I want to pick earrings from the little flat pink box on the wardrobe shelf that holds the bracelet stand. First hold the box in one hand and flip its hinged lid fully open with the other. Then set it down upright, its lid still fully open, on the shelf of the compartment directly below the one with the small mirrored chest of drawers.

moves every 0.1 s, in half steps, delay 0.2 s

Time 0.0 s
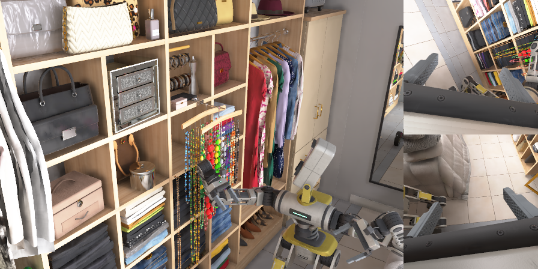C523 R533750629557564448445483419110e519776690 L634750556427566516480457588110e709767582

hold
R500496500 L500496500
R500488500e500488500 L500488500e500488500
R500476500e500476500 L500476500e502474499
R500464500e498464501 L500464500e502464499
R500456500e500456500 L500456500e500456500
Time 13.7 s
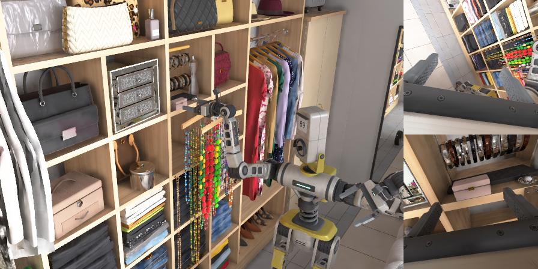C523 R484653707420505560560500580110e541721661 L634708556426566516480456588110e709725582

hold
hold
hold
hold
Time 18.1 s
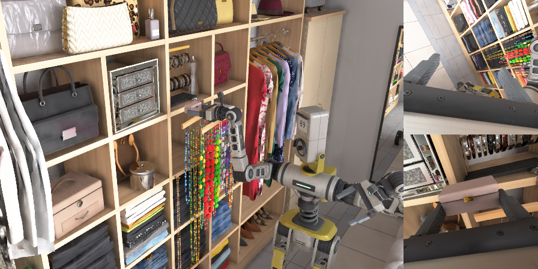C523 R489656686413505549549500587090e549724654 L628708557427566518486460591105e706724581

R517544400500466500500e534544469 L442506514489518502496
R518550405498466499500e515552480 L440508515489518502500
R520556410498464499500e502560488 L435508516488518504496
R525562415500464500500e501566492 L437508518487518506500
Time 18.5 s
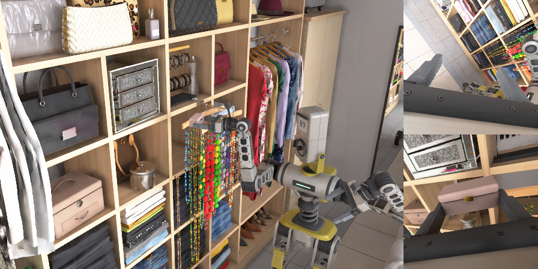C523 R494665664404505527527501596090e556734647 L616709560429567522499468595097e698722578

R530566417501464498500e507568492 L438510521490520505496
R535568421501464498500e510568495 L440510522490520505500
R539568424500466500500e516570497 L439512523489518507496
R541570430500466500500e512568502 L440512526491518508500
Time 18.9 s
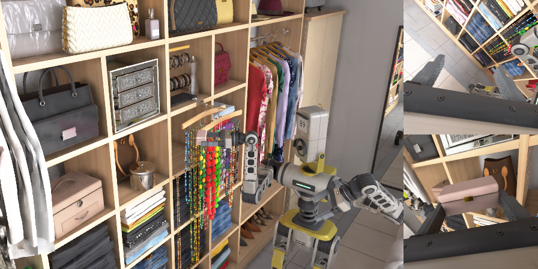C523 R500680646400506499499500600090e558749645 L602712564430566527514476596089e688722577

R547570431500466500500e513568506 L442512529491520508496
R549570432501466498500e521568505 L442514529493520508500
R552568433500466500500e517564512 L443514529493518508497
R558568435500466500500e520566515 L447514532493518508500
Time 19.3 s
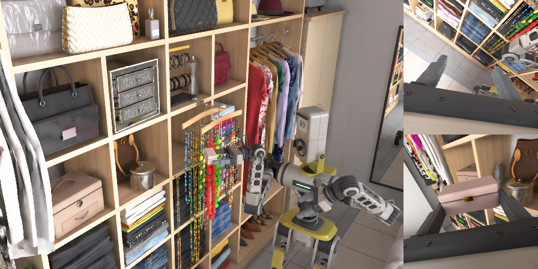C523 R511695631404505474474500596090e561764646 L589714570431564533530484594081e679723575

R559568440500466500500e528564516 L448514535493518508496
R563566441500468500500e518562523 L450514534495516509500
R566566442500468500500e516560527 L455514531497516509500
R567564447501468498500e530558525 L460512531497514508500
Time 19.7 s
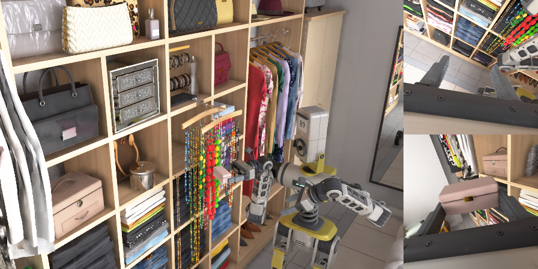C523 R524710617413505450450500587090e566779651 L577718578432562539543491590074e671724575

R566562451501470498500e535556527 L463510527497514508495
R564554456500472500500e524550529 L468510527497512508500
R560550461500474500500e499540534 L470510526497510508500
R552544467500478500500e496534530 L473508523497510508500
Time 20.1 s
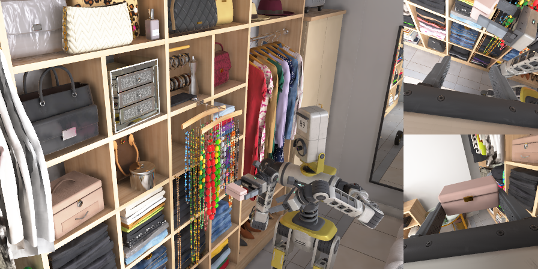C523 R539724606427505432432501573090e572791657 L569720584433559545553495585069e665726576

R545540473500482500500e508530526 L476506519498510506497
R539532479500484500500 L479506518499508504500
R531524483500488500500 L482506515499506504500
R518514491500492500500 L490504509
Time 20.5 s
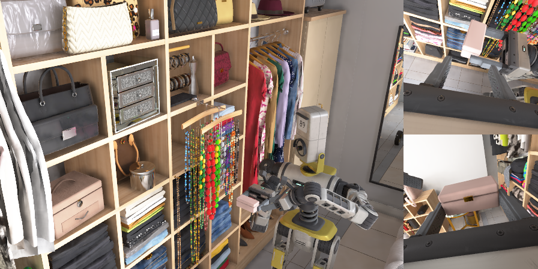C523 R549732600438505422422501562090e573798663 L563722588434556549559499581066e660728576

hold
R500500500
L500500500
L497502501500500500497
L489510509
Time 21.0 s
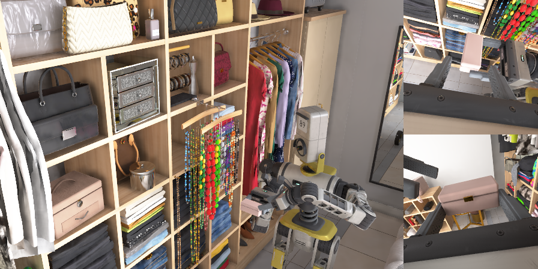C523 R552734599441505420420501559090e574800664 L562722590434556550560500580066e659728576

L479518518
L476520521500500500497
L479518518500498500500
L484514516500498500497
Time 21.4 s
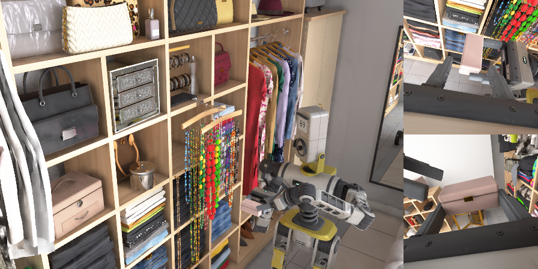C523 R552734599441505420420501559090e574800664 L559725592434556550560500580060e657729577

L487512513
hold
L497502501
L500500500500500500497
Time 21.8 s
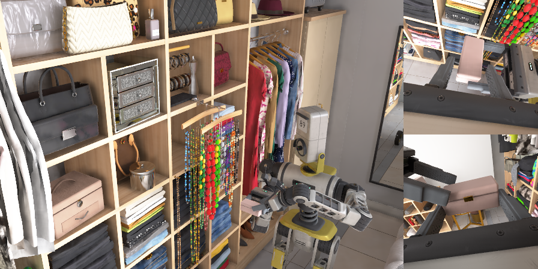C523 R552734599441505420420501559090e574800664 L555728595433556549559500581057e656730577

hold
L500500500500500500497
hold
L500500500500500500497
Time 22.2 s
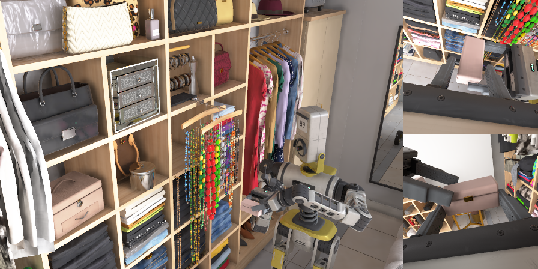C523 R552734599441505420420501559090e574800664 L555728595433556549559500581051e655730577

hold
L500500500500500500497
hold
L500500500500500500497
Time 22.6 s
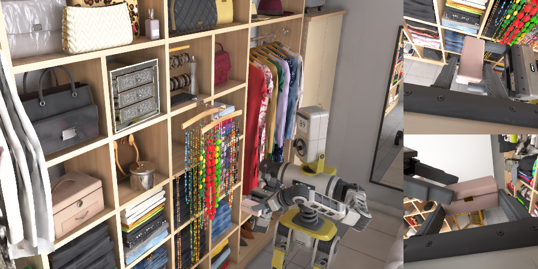C523 R552734599441505420420501559090e574800664 L555728595433556549559500581045e655730577

hold
L500500500500500500497
hold
hold
hold
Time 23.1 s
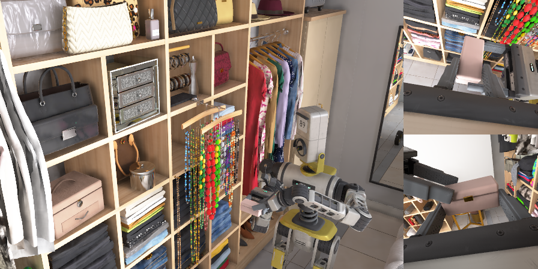C523 R552734599441505420419501559090e574800664 L555728595433556549559500580041e655730577

L498498499508500496500
L499496497517500493500
L497494497527498490500
L498494495534496488500
L498494495534496486500
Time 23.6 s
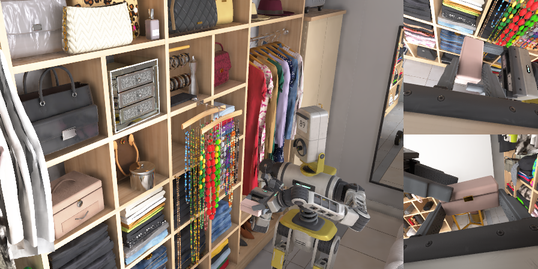C523 R551734599440506420420501560090e574799664 L555727595436553556559487580042e653731578

L496494494534496486500
L496494494534496486500
L498494495534496486497
L498496495524498491500
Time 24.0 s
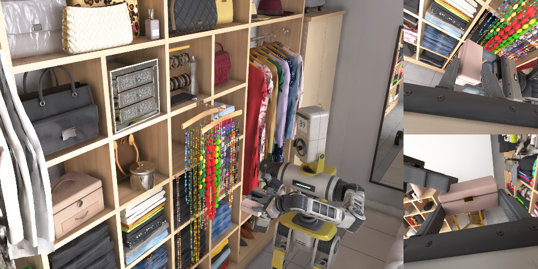C523 R552734599441505420420501559090e574800664 L554726594439543567554461574039e649733579

L499500497510500497500
L499500502501500498497
hold
L501500503500500500497
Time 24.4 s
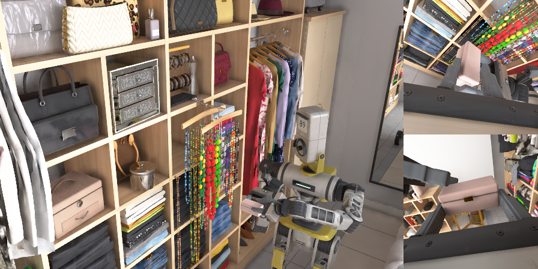C523 R552734599441505420420501559090e574800664 L554725593440538571551451570033e648734579

hold
L501500503500500500497
hold
L501498503500502500497
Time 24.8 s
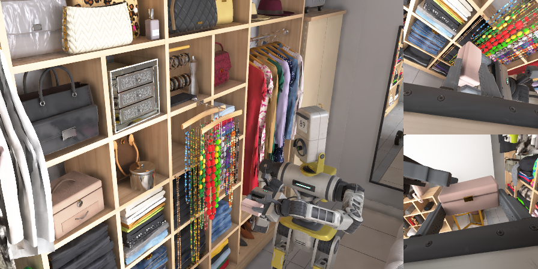C523 R552734599441505419419501559090e574800664 L554726593440538570551451571028e648734579

hold
R500500500500500500500 L500500500500500500497
hold
L501500503500500500497
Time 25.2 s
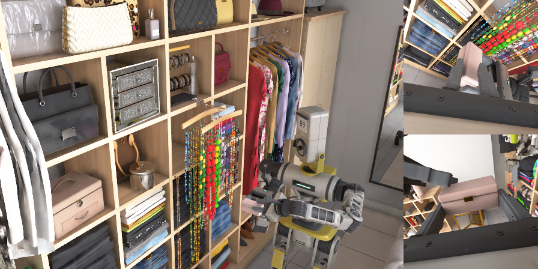C523 R552734599441504419419501559090e574800664 L554726593440538570551451571023e648734579

hold
hold
L499496502500500500538
L499494502
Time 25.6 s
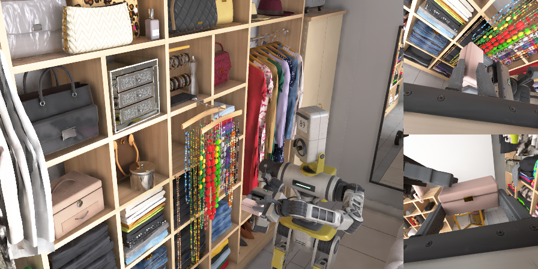C523 R552734599441504419419501559090e574800664 L554726593439539570551451571021e648734579

L502496505488502504500
L504502506475504511500
L504502506468502512500
R500500500 L504502506468502512500
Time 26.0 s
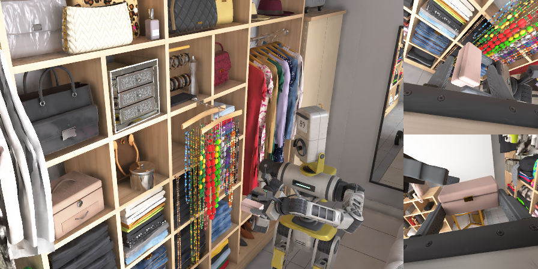C523 R552734599441505419419501559090e574800664 L554725594439543567553460574059e649733579

L504502508468504512500
L504504508471502511500
L504502506473502510500
L504502506476502509497
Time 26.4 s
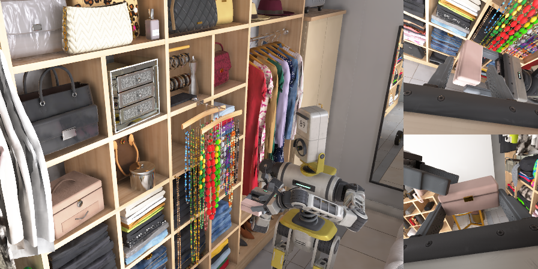C523 R552734599441505419419501559090e574800664 L555726595436552556557483580059e653731578

L502504505482502509500
L501508503487502506500
L500508500
L500504500498500499500
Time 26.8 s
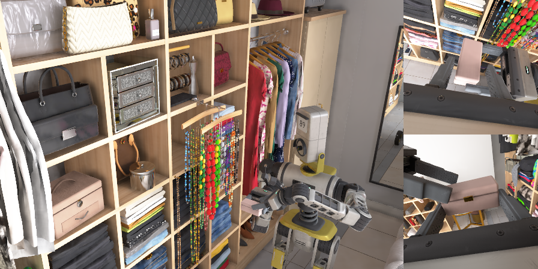C523 R552734599441505419419501559090e574800664 L556727596433555550559499581056e656730577

hold
L501498503500500500495
hold
hold
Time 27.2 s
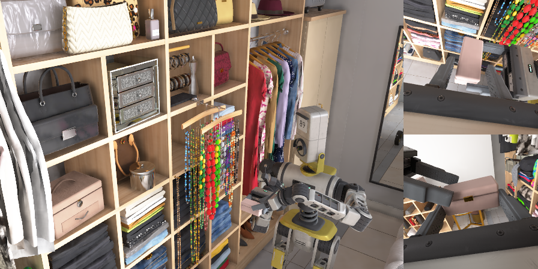C523 R552734599441505419419501559090e574800664 L556727596433556549559500581054e656730577

L501500498500500500495
hold
L500500500500500500495
hold
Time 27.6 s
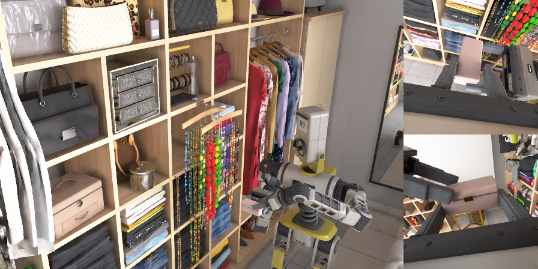C523 R552734599441505419419501559090e574800664 L556727596433556549559500581046e656730577

L499500502500500500495
hold
L501500503500500500495
hold
hold
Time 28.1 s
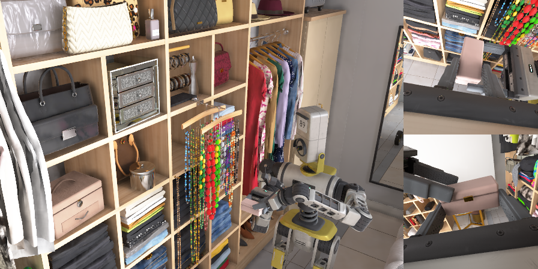C523 R552734599441504419419501559090e574800664 L556727596433556549559500581041e656730577

L499500502
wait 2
L499498502510500497500
L500496500519500494500
L498496499527500490500
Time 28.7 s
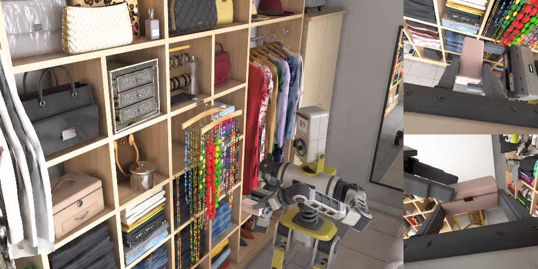C523 R552734599441504419419501559090e574800664 L556727596433555550559498581041e655731577

L497494497532498486500
L497494497535498485500
L497494497536498487500
L498496499536498487495
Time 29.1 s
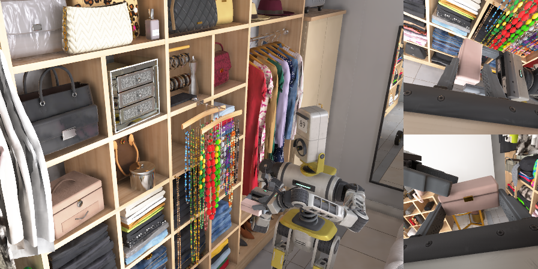C523 R552734599441504419419501559090e574800664 L555726595437548561557474578037e652732578

L498496499527498488500
L501498503513500494495
hold
L502500505500500500495
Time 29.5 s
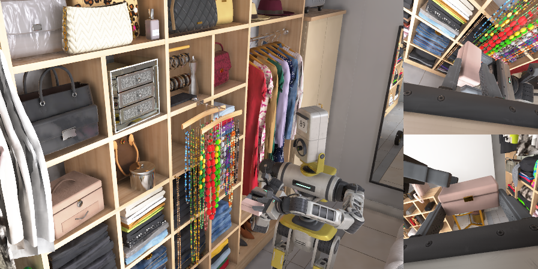C523 R552734599442504419419501559090e574800664 L555725594439540568553456573030e649734579

L501500504
L502500507501502498495
hold
R500500500500500500500 L500500500500500500497
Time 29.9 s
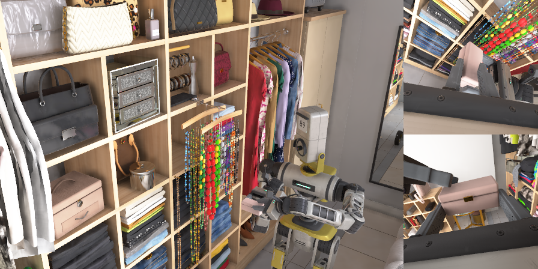C523 R553733600442503419419501558090e574800664 L554725594439541568552456573023e649734578

hold
hold
hold
hold
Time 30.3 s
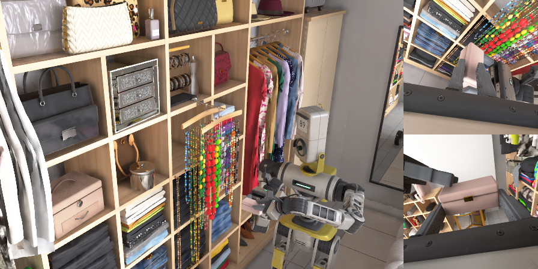C523 R553733600442503419419501558090e574800665 L554725593438540567551456574020e650734578

L500498500500500500539
L500496500499500502500
L501498503494498513500
L503502503490498524500
L505502504487498532500
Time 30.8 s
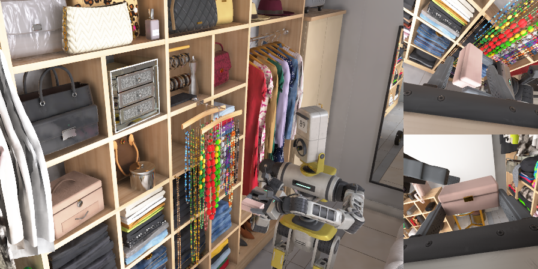C523 R552734600442504419419501558090e574800664 L554725594436539566553459575059e651735578

L504502506486496533500
L504502508487496532500
L506500508488496530500
L504502506489498526500
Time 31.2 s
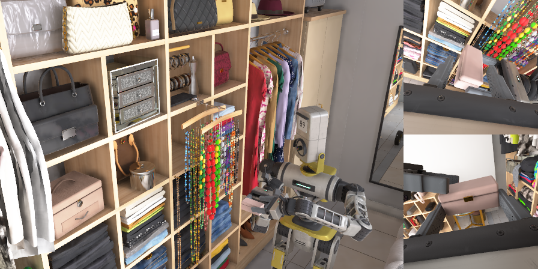C523 R553733600442504419419501558090e574800664 L555725595427529561558480579059e658742574

L504502506490498522497
L503506503492498518500
L503508503493498514500
hold
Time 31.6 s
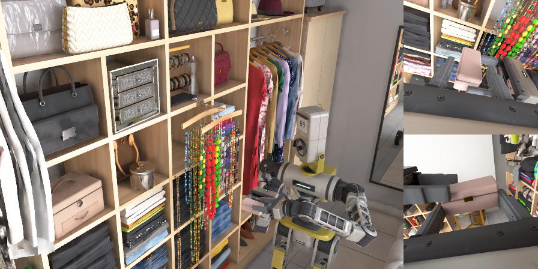C523 R553733600442503419419501558090e574800664 L556726596421521558558497581056e663748573

hold
hold
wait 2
L498502499500502500463
hold
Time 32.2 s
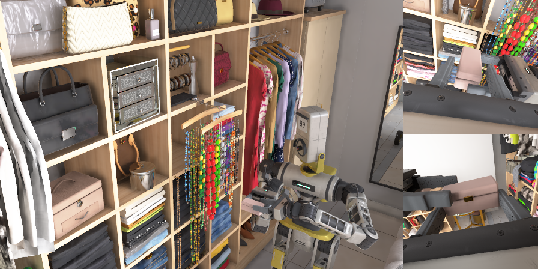C523 R553733600442503419419501558090e574800664 L556727597420519557558500581056e664750573

hold
hold
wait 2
L498500499506500496500
L499498497513500492500
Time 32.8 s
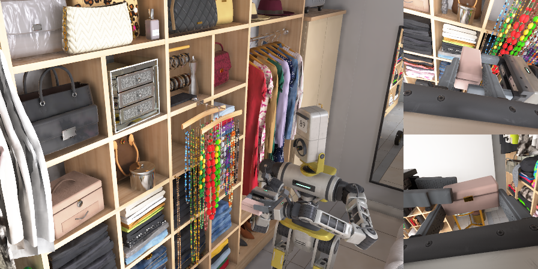C523 R552734600442504419419501558090e574800664 L556727597421519558559500581041e663750573

L499496497517500487500
L499496497517498487500
L498498499511500493500
L498500499
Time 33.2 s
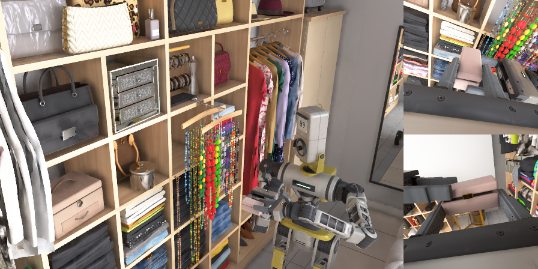C523 R553734600442504419419501558090e574800664 L556726596422519560558486580041e662749574

hold
hold
L499498497509500492500
L497498497520500486500
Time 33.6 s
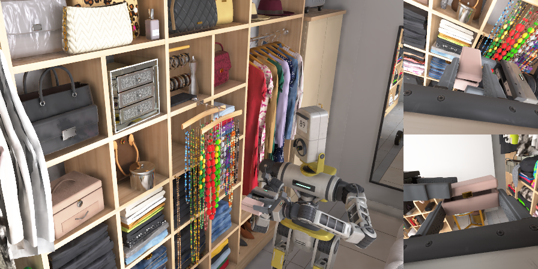C523 R552734600441504419419501559090e574800664 L556726596422519560558485580041e662749574

L495498496525500481500
L496496494528500480500
L496496494529500478500
L496496494529500478500
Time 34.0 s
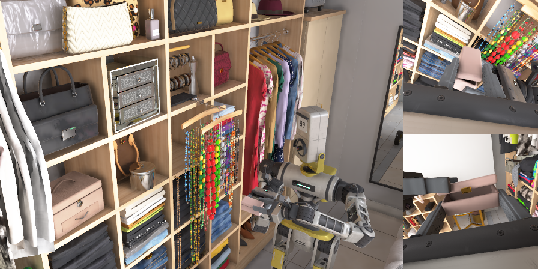C523 R552734600441504419419501559090e574800664 L555725595425518564555463575041e660747574

L494498494531500479500
L494498494531500479500
L494498494531500479500
L496498494529500478500
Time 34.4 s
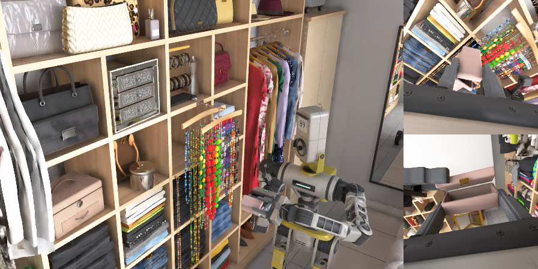C523 R552734600441504419419501559090e574800664 L554724594428515567546438563041e657746575

L494498494529500478500
L494500494531500479500
L494502492531500479500
L494502492531500479500
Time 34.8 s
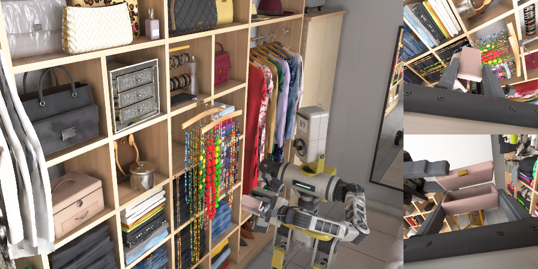C523 R552734600441504419419501559090e574800664 L553724593430511570534418547041e655746576

L494502492531500479500
L494502494531500479500
L494502494529500478500
L496504494529500478500
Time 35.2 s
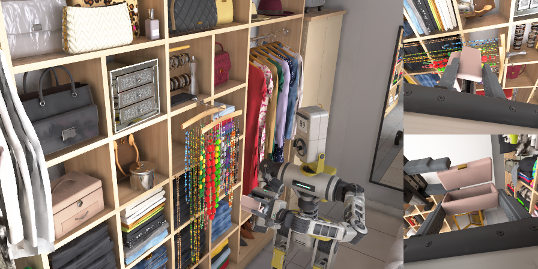C523 R552734599441504419419500559090e574800664 L552724591431506572518405525041e653746576

L496504494531500479500
L496506494528500480500
L496504494525500481500
L496504494525500483500
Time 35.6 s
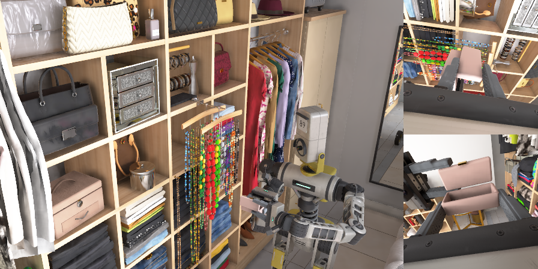C523 R552734600441504419419500559090e574800664 L551725590432501573502400503041e652747577

L496506494520500486500
L497506497516500491500
L499504497511500493500
L499502497508500496500
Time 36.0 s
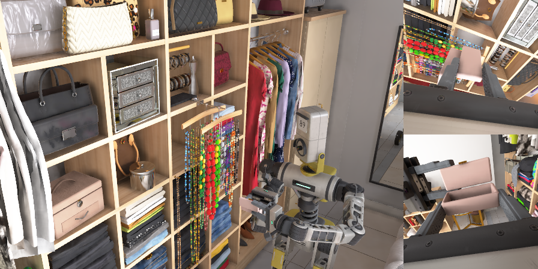C523 R552734599441504419419500559090e574800664 L551725589432497573491401488041e652747577

hold
L498502499503500499500
hold
hold
L499500497502500501514
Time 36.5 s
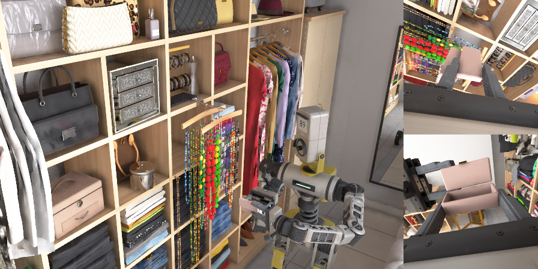C523 R552734600441505419419500559090e574799664 L550726589432497573488402485041e652748577

L502500494502500501515
L524500479
L545500461
L557500456490502503500e536488487
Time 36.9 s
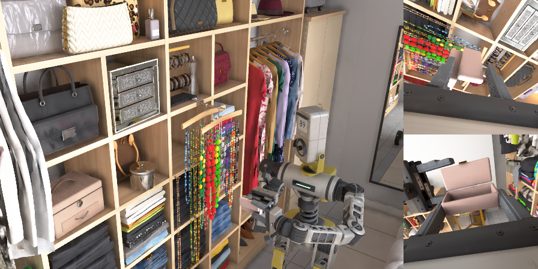C523 R553733600442503419419501558090e574800664 L552726587431496573488402484056e653748576

R496500501500502500500 L555500464478504507504
R471498505500508500500 L541502478471504509500
R442498508500514500500 L529504491467506510500
R420498511500520500500 L523504495464506511500
